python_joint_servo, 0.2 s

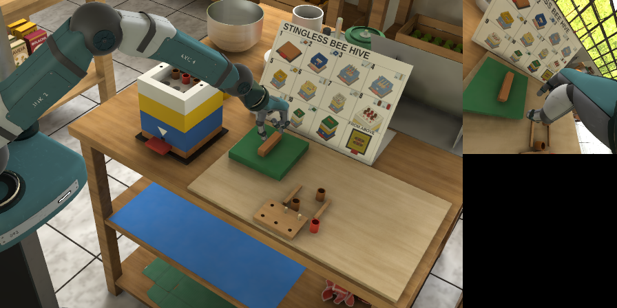R joints -61 45 84 12 -8, 382 608 152, 10 0 -100, 38 92 4, 24, tips 15 19 125, 16 74 126, 6 43 74. Torso joints 708. Base. Camera 904 -393 1053, -41 63 -66, 82 57 4
arm.servo_j([-1.069, 0.778, 1.464, 0.208, -0.142])
arm.gripper.move(0.024)
arm.move_thumb(0.015, 0.019, 0.125)
arm.move_index(0.016, 0.074, 0.126)
arm.move_middle(0.006, 0.043, 0.074)
torso.move(0.708)
base.move(0.000, 0.000, 0.000)

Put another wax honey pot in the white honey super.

arm.servo_j([-1.002, 0.877, 1.358, 0.207, -0.183])
arm.move_middle(0.006, 0.044, 0.073)
